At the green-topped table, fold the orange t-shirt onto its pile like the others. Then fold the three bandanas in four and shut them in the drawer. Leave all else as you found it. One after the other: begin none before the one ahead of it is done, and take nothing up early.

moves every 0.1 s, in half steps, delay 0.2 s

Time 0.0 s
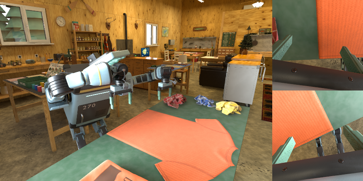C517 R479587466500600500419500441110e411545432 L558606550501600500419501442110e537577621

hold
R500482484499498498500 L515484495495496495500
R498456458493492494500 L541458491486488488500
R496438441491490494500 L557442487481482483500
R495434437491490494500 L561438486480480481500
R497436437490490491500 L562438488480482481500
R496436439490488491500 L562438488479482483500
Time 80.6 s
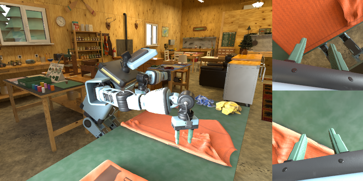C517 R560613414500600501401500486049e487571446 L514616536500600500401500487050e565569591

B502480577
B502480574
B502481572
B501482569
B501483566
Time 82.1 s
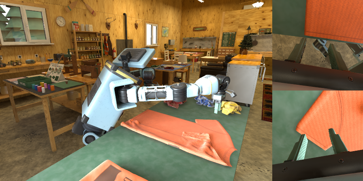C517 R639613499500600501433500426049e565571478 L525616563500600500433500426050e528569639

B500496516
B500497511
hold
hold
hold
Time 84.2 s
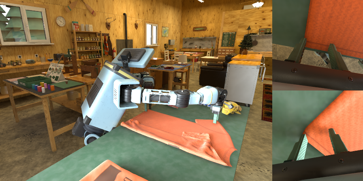C517 R645638509500600501439500421049e572583484 L526638566500600500438500421050e522582643

R500506500 L500504500
R500508500 L500506500
R500506500 L500506500
R500506500 L500506500
R500506500 L500504500
R500508500 L500504500
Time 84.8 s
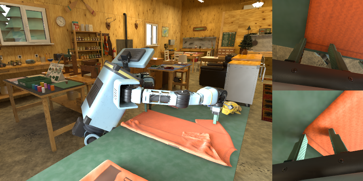C517 R645639509500600501439500421049e572584484 L526639566500600500438500421050e522583643

L500506500
L500506500
R500506498498500500490 L500506500500500500490
R499508498498500500490 L499506498500500500490
R497508495500500500490 L499506498500500500490
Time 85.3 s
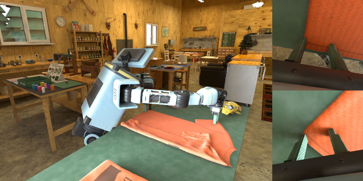C517 R645640509500600500439501421050e572584484 L526640566500600500438500421050e522584643

R496508493 L497506495
R496508493500500502492 L495506495502500500490
R496508493 L495506495502500500490
R496508493500500502493 L497506495500500500493
R496508493 L497504495
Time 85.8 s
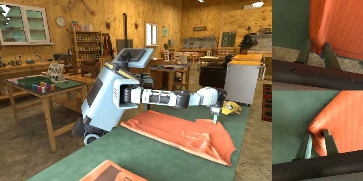C517 R644640508500600500438500421027e571584482 L525640565500600500438500421027e522584642

R496508493500500500493 L497504495500500500493
R496508493 L495506495
R496508493500500502495 L495506495502500500495
R496510493 L495506495
R496510493498500500495 L495506495500500500500
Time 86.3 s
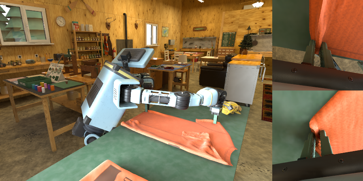C517 R643640507501600501439501421013e571585480 L524640564500600500438500421013e523584640

R494508490 L495504495
R494508490 L496504493
R496510493500500502500 L497506495
hold
R499510498
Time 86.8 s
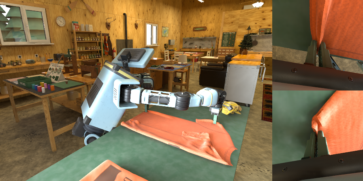C517 R642640505501600500439501421003e570585477 L523640562500600500438500421007e523584639

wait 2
R499508498 L500504500
R499506498497500503500 L500502500500498502500
hold
R499502498 L498502500500500500495
R496488493 L499498498
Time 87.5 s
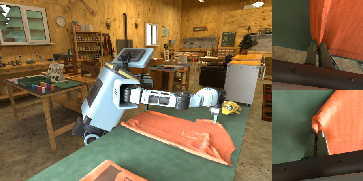C517 R642640505499600500439499421003e570585478 L523640562500600500439500421007e523584639

R494472490 L497492497
R492460490 L497488497
R492458490 L497488497
R492458490 L497488495
R491460487 L497488495
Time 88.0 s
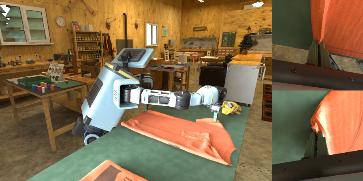C517 R640633503499600499439499421003e570583475 L522638562500600500439500421003e524583638

R486462482503502497500 L497488495
R481468477507500496500 L495490495502500499500
R480470473507500496500 L496492493
R480470473507500496500 L496492493
R479470474507500496500 L495492495502500499500
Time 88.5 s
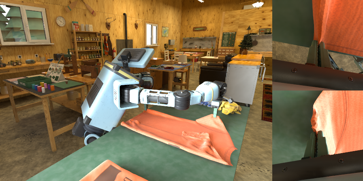C517 R636623498502600502438503421003e567579467 L521635560501600501438501421003e524581637

R479468474507500496500 L495490495
R480468473508500494500e474486455 L496490493502500499500
R481472475507500496500 L495492495
R488482483505500497500 L497496497
R497494495
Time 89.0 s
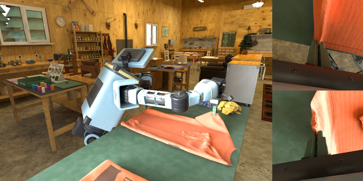C517 R631615491507599509439511422003e560577454 L520633558502600503438503421003e525580634

hold
hold
hold
hold
hold
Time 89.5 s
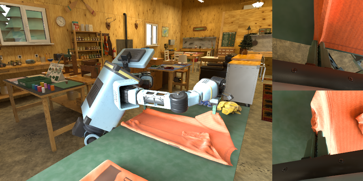C517 R630613490508599510439513422003e558576451 L520632558502600503438503421003e525579633

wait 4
R503500503 L503500505 B498499500
R504500507 L504500507 B497498500
R506500510 L506498508 B495497500
R508500510 L508500510 B494496500
R509500513 L509500514 B493495500
R511500515 L510500517 B491494501
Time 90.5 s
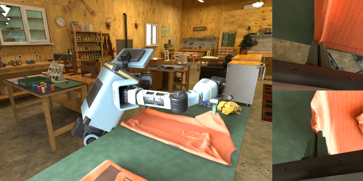C517 R630613490508599510439513422003e558576452 L520632558501600503438503421003e523579633

R514500518 L514500518 B490494501
R514498520 L514500520 B489493500
R515498522 L517500523 B489493500
R515500522 L517500523 B488492501
R517500523 L517500525 B487492501
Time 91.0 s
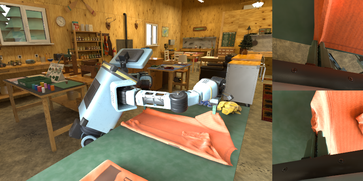C517 R630613490508599510439513422003e558576452 L520632558501600503438503421003e518580634

R517500523 L519500525 B487491500
R517500525 L519500525e491492520 B487491500
R519500525 L521500526 B486491501
R519500525500502500500 L519500525500500498500 B486491501
R517500525 L517500525 B487492500
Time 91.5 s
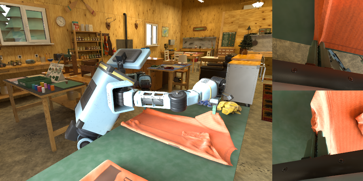C517 R630613490508599510439513422003e557575453 L520632558501600503439503421003e512579633

R517500523 L517500525 B488492500
R517500523 L519500525 B488492501
R515500522 L516500520 B488493501
R514500520 L514500520 B489493500
R512498517 L512500519 B491494500
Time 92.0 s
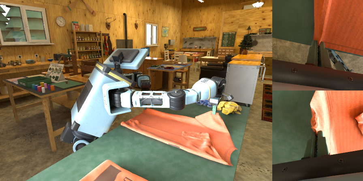C517 R630613490508599510439513422003e555574456 L520632558502600503439503421003e503579632

R513500515 L513500515 B492495500
R511502513 L511500513 B493495500
R507500512 L507500512 B494496500
R504500507 L504500507 B495497501
R503500505 L505500505 B497498500
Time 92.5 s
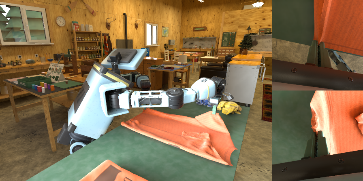C517 R630613489508599510439513422003e554573459 L520632558502600503439503421003e499579631

hold
hold
hold
hold
R500500500
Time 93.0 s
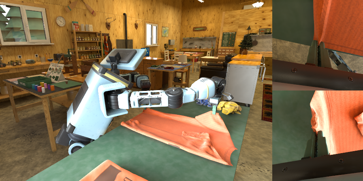C517 R630613489508599510439513422003e554573459 L520632558502600503439504421003e498579630

hold
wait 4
Le500518500
Le501532496
Le499542498
R494494492502500499500 L499498498502500499500
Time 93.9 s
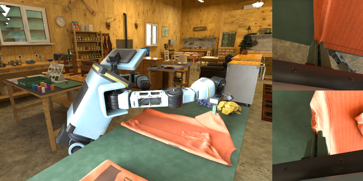C517 R630613489508599510439513422003e554573459 L520632558502600503439504421003e497581630

R484486480505500495500 L493494494505500497500
R476480470508500494500 L490492491505500495500e506482491
R475476469510500494500 L490492489505500495500e507480489
R476476472509500496500 L492492492505500495500e507484487
R478478472507500496500 L492492492505500497500
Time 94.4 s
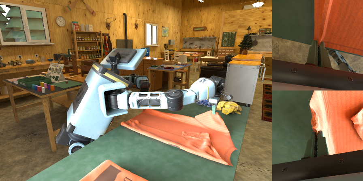C517 R627610485511599513439517422003e551574449 L519631557504600505439507421003e498584628

R478478470507500496500 L490492491505500497500
R476478470510500494500 L490492491507500496500e508474485
R475484469510500494500 L492494492507500496500e509466481
R475496467510500492500 L492498490507500496500e509470481
R475504467512500493500 L491500487507500496500e509478480
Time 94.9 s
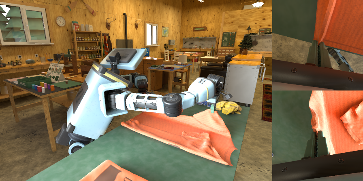C517 R620604478516597521440526424003e545574434 L516629554508599510439513422003e500579624

R475504465512500493500 L491500487508500494500
R475504467510500492500 L490502489508500494500
R475504467510500492500 L492502490508500494500e509506480
R473506467512500493500 L492500490508500494500e509512480
R473504465513500491500 L492500490507500496500e508502475
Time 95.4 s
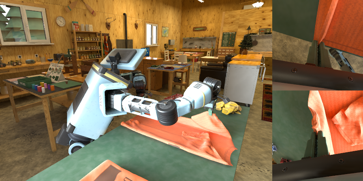C517 R613604468524593530443538427003e535577419 L514629551513598517440521423003e503574619

R475508467513500491500 L493502488508500494500
R478518470512500493500 L492504492508500494500
R480524473510500492500 L494506492508500494500
R479524474510500492500 L496506493508500494500
R479524474512498493500 L494506492510500494500
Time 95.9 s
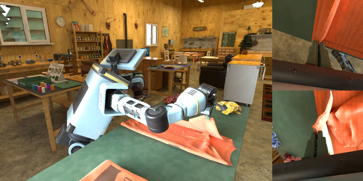C517 R606607460531587539446550432003e522579406 L511630549519595524441530425003e505574612

R480524473512500493500 L494506492510500494500
R480524471510500492500 L494506492508500494500
R480522473511500490500 L494504492508500494500
R481530477513500491500 L495506495510500494500
R483538477513500491500 L495508495510500494500
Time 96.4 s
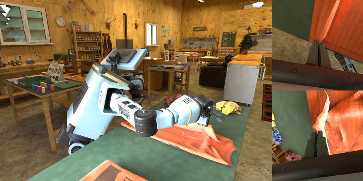C517 R600614452537580548451560437003e509578398 L510631546524592531444539427003e506574605

R484544480513500491500 L497510495508500494500
R484546480513500491500 L497512495508500492500
R484546480512500493500 L497510495508500492500
R484544480512500493500 L495510495508500494500e503514478
R489532485510500492500 L497508497507500496500e502518482
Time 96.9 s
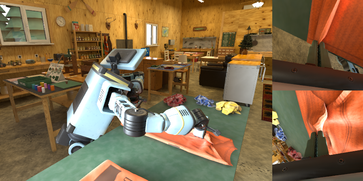C517 R596624446544570556457571445003e498575394 L509634545530588538446548431003e507573598

hold
R500502500
hold
hold
hold
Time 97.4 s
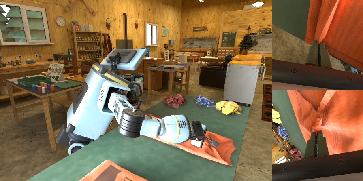C517 R593631443547564561460577450003e495575393 L508635544533585542448553433003e508576595

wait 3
R497502495502500499500 L499500498e500512498
R496504491505500497500 L495502495e501518496
R495504488505500495500 L494502492e501514496
R494506490505500495500e489508495 L496502493
R496504491505500495500 L496502493e501510496
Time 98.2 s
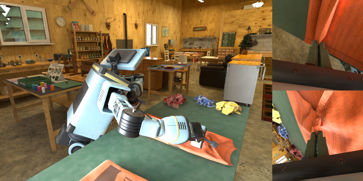C517 R593631442548562562462578451003e494575393 L507636543533585542448553433003e508578594

R496504491505500495512 L496502493498502501512e499516494
R494502492502500499500 L495498495495500503500e500506502
R493496494498500501522 L495496497495500505520e500492508
R493494494 L497496495495500505500e501482506
R494496492497500503500 L497496495493500504500e500480508
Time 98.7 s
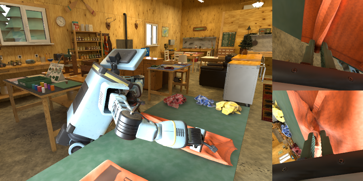C517 R591632440550558564464581454015e492577392 L506636542532586540447551432015e508580594

R496496493495500505500 L497496495493500504500e499482506
R497498495495500505500 L497498497495500505500e499484506
R497500495495500503500 L499500498495500505500e499482506
R497502495495500503500 L499500496495500505500e499482506
L499500498
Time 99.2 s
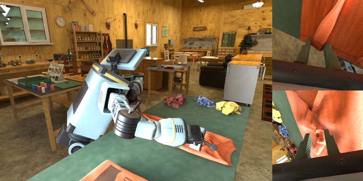C517 R590631438548562562461578451030e491575392 L505635541528589535445545430030e508576595

R500500500498500501500
hold
hold
hold
R501498504490498508504 L500500500495500503503e499492512
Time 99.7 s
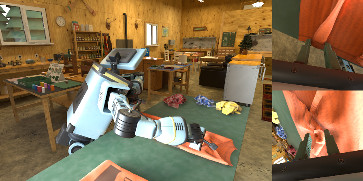C517 R589631438547565560460576449030e491575392 L505635540526591533444542429030e507573596

R500496508480498516508 L500500502490500508505e498490526
R502494509477500519500 L501498502487500509500e496488526
R502494507475500519503 L501498502487500509500
R501494504474500521500 L502498500487500509500e495498528
R501496506474500521504 L500500500487498509505
